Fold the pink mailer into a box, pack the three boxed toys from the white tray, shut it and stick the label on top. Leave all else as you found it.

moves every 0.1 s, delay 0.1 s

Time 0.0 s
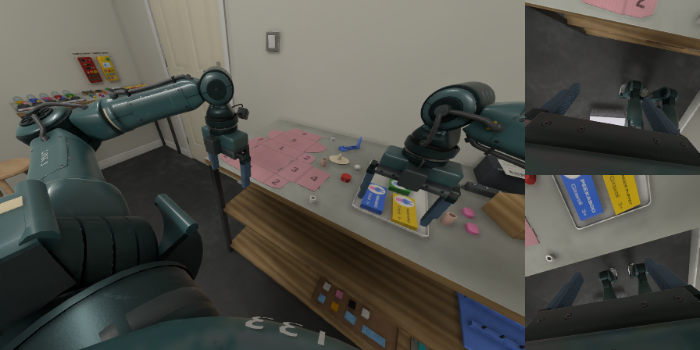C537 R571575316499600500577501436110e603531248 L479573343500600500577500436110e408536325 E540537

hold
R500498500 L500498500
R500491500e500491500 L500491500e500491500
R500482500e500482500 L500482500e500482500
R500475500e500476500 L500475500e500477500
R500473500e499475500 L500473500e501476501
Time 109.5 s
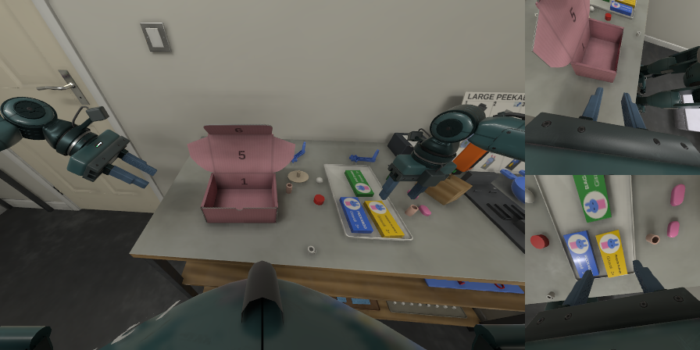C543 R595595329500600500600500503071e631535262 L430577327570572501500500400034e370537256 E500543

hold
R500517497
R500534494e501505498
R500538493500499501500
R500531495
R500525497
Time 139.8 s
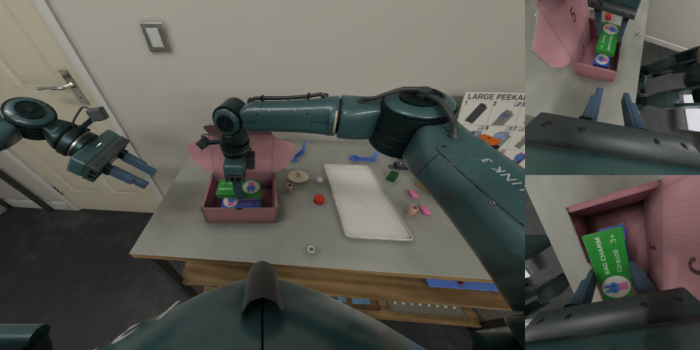C543 R484595336500600500500500600057e556532311 L430577327570572501500500400034e370536256 E500543

R501528506
R501531506
R500525505e497510500
R500519504
R500515503501500500513
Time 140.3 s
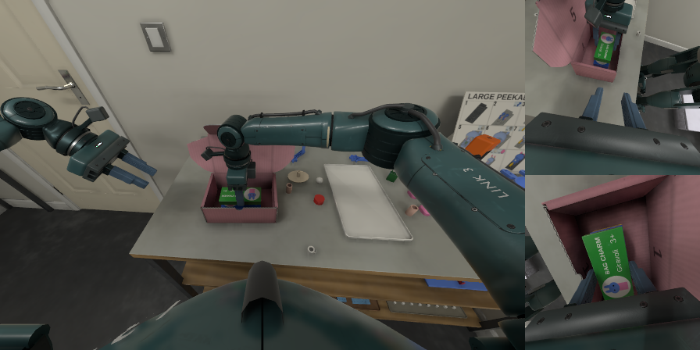C543 R485608338500600500500500600057e554538311 L430577327570572501500500400034e370536256 E500543

R500509501
hold
hold
hold
hold
R501480497 L503495520498500500500
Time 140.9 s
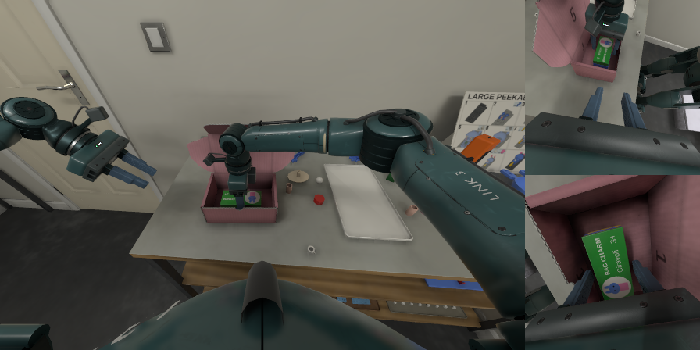C543 R485611338500600500500500600070e554539311 L430577327570572501500500400034e370536256 E500543

R504462494500500500464 L506489539496500500500
R515460489500500503500 L508486548495500500500
R526470485499500507500 L508486548495500500500
R534479484499500510500e556490493 L508486548495500500500e533489549
R539486485499500511500e561494488 L508487547495500501500
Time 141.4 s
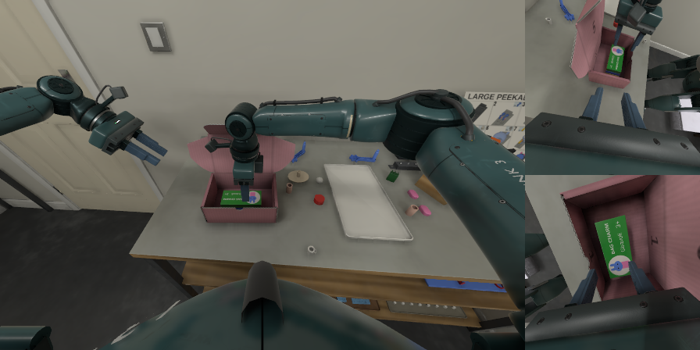C543 R492595334493600500500500600047e571531310 L433571347570571495500493400034e382532280 E500543

R542489485500500512500 L510491543496499501500
R540489488499500513500 L514498534497499500500
R533485506498500514500 L516507519
R526480525497500514500 L516513506500500500500e507511508
R523478536496501514500 L510511500
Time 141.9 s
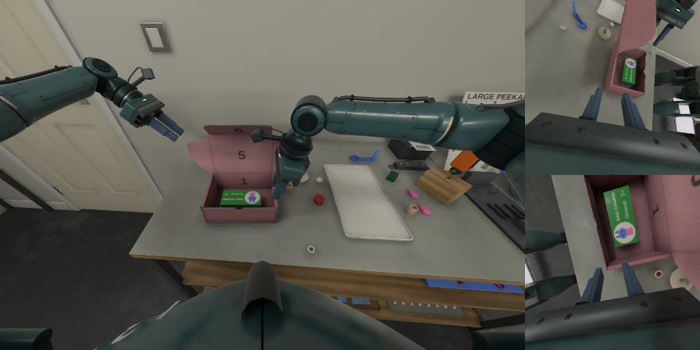C543 R512588332470595499500501600034e598534300 L439570364570571491501487401034e396533295 E500543

R522478537496501514500
R523477537496501515500 L500500500
R523477537496501515500
R522477537496501515500
R521478536496501514500
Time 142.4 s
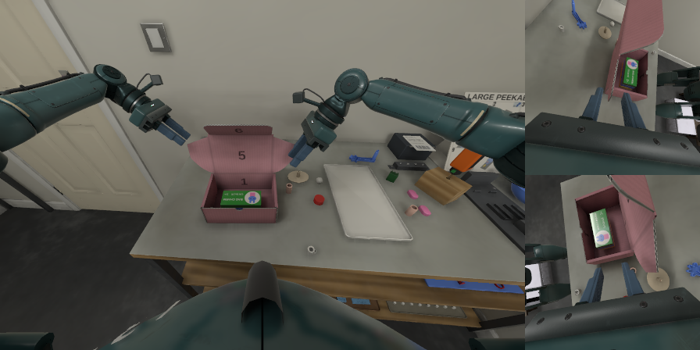C543 R524576351445584493501509600034e602539298 L441572364569571491501487401034e396534295 E500543

R517482533497501513500e489502507 Le500500500
R510489529498501512500e487502507
R498501517499501507500
R489511505
R490510499
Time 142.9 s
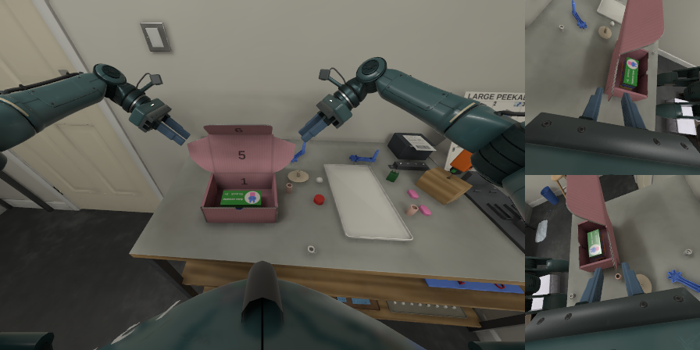C543 R528571364430571490500514599034e597541301 L441572364569571491501487401034e396534294 E500543

hold
R500501500
hold
hold
hold
R491509499 L509510499499499500500
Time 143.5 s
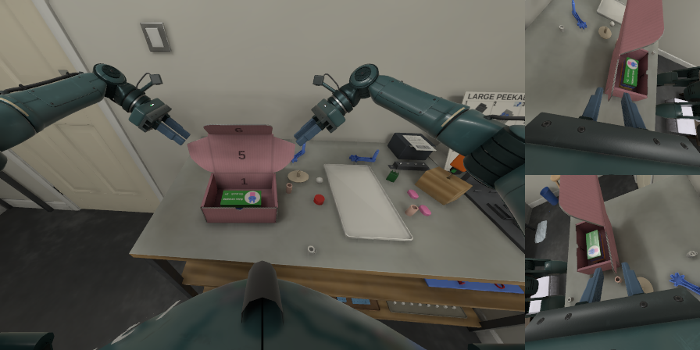C543 R527573364431571490500514599034e597541301 L441572364569571491501487401034e396534295 E500543

R483518498499501500500 L517520498499498500500
R481521498 L518522497
R486516498501501500466 L514516497501498500466
R492508495505501500500 L508509495505499500500
R497502492509501500500 L502503492509499500500
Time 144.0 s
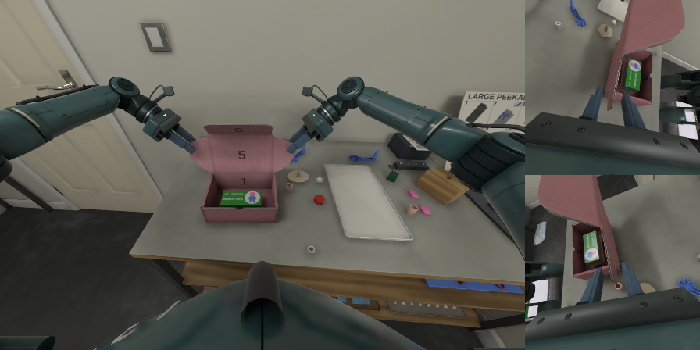C543 R519580363431571491501513599024e596546302 L449580363570571493503487401026e394538293 E500543

R500499490512500500500 L500499491512500500500
R500499490512500500500 L500498491511500500500e482496482
R500500494507500501500 L500499494507500500500
R500500498503501501500 L500499497503499500500
R500501498501507500500 L500501498500493500500
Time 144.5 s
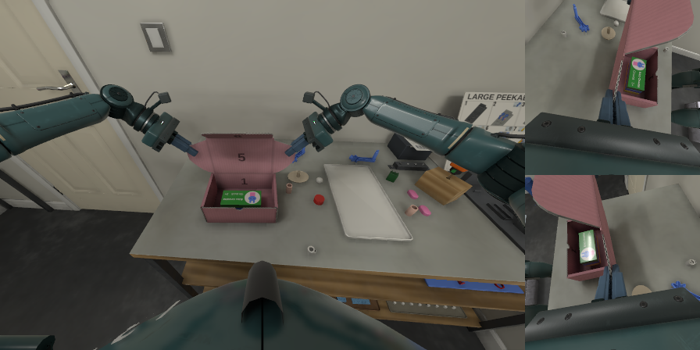C543 R519581359430572504502497600002e603546297 L449581359569572505504504400002e386537286 E500543

R499501495500514500500e515493489 L500501495500486499500
R499501492501518501500 L500500492500482499500
R499501492501518501500 L501500492500481499500
R498501493501518501500 L501501493500481499500
R498501493500519501500 L501501493500482499500
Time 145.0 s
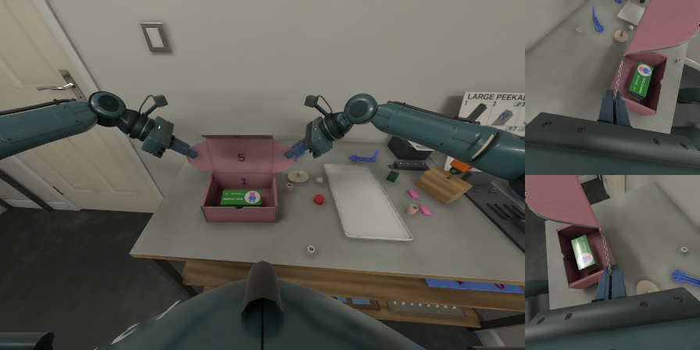C543 R519580356434571523528495596002e611542291 L449581356566571525530505405002e379536275 E500543

R497501493500519501500 L502501494500482499500
R497501493500518501500 L503501494500481499500e493489486
R497502493500518502500 L503502494500481500500e495488489
R496502493500518502500 L503502493499482500500
R495502494500518501500e496495504 L503503494499482499500
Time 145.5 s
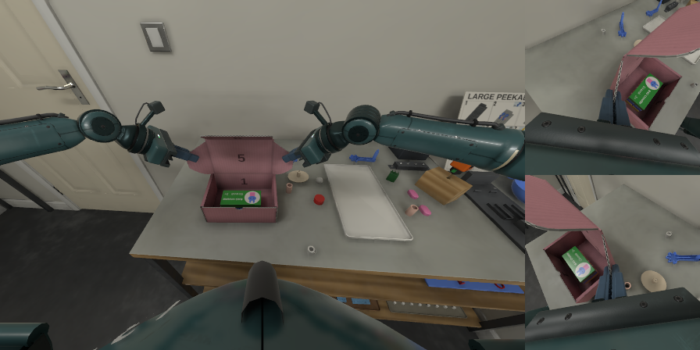C543 R517581353444569546559495581002e613539289 L451581353555569547560506420002e375532268 E500543

R495502495500518501500 L504503494498482499500
R495502495500518502500 L505503494498482499500
R495502496500518502500 L505503495498482499500
R495502497500518502500 L506504495498482499500
R494503497500519502500 L506504496498482499500
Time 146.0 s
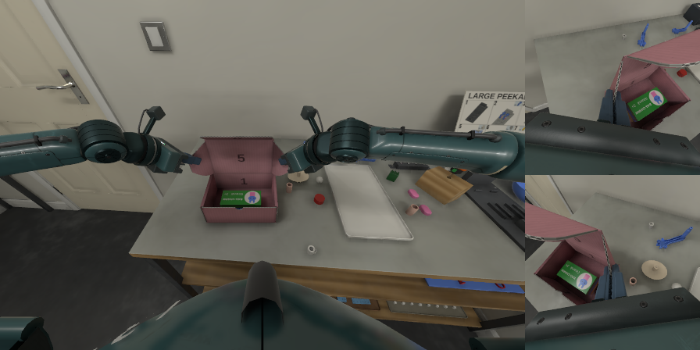C543 R515580350460567563582495557002e608539294 L453580350539566564583505444002e375530269 E500543

R494503498500519502500 L507504496498482499500e508497516
R494503498500518502500 L507504497498482499500
R494503499500518502500 L507505497498482499500
R494503499500518502500 L507505498498482498500
R494503500500519502500 L507505498498482498500
